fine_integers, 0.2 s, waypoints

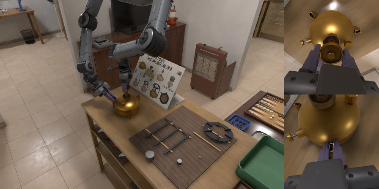R 272 19 65, -39 59 -71, 84 54 0, 12. L 217 103 178, 0 0 -100, 76 65 0, 52. Base. Camera 759 955 854, -50 -64 -59, -78 63 -2
27157,1870,6522,-11488,-21149,-4757,1156,21691,10270,17790,-13084,-28555,-23,5218,0,0,0

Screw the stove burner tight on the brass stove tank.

27193,1831,6535,-11448,-21178,-4732,0,21883,10177,17790,-19113,-25028,-84,4233,-1,-3,0
